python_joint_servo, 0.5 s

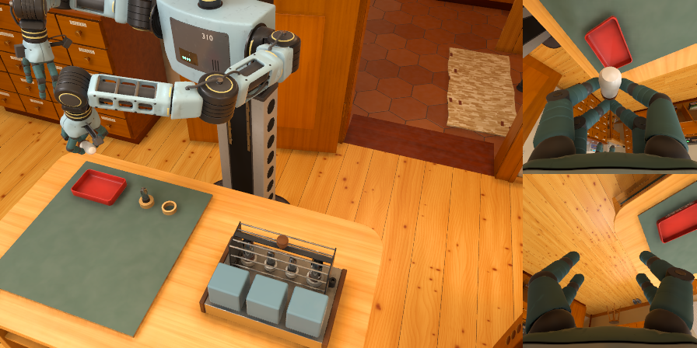R joints 113 78 -90 120 95 -102 -28, 419 -330 242, 20 -7 -98, 34 94 0, 80, tips 19 -48 131, 19 48 131, -19 48 131, -19 -48 131. L joints 93 1 -77 58 -79 90 40, 508 -95 204, -11 -33 -94, 95 -31 0, 19, tips 18 17 130, 19 -18 130, -19 -4 130, -19 4 130. Torso joints 700. Base. Camera 1025 722 976, -60 -35 -72, -50 87 0
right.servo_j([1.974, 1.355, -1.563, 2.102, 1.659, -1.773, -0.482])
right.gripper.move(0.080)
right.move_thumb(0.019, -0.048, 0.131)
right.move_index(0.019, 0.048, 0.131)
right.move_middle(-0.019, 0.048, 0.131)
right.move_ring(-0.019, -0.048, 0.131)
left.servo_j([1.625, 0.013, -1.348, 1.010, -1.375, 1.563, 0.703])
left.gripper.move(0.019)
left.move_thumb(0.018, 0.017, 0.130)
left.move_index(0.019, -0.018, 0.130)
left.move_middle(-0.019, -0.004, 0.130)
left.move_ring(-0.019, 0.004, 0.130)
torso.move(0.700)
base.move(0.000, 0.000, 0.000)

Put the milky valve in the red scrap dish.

right.servo_j([1.973, 1.360, -1.563, 2.101, 1.658, -1.772, -0.487])
right.gripper.move(0.079)
right.move_thumb(0.018, -0.048, 0.131)
left.servo_j([1.626, 0.007, -1.348, 1.005, -1.376, 1.562, 0.703])
left.gripper.move(0.004)
left.move_thumb(0.019, -0.019, 0.106)
left.move_index(0.020, 0.030, 0.090)
left.move_middle(-0.019, 0.039, 0.083)
left.move_ring(-0.019, -0.039, 0.082)
